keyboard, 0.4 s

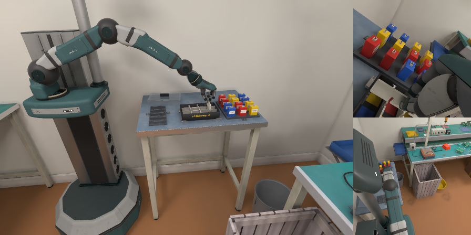R 160 417 907, 8 99 12, 100 -8 -2, 0, tips 16 39 124, 16 52 126, 6 45 64. Base. Camera 497, -2 49 87, 100 3 0

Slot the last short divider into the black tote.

> f7
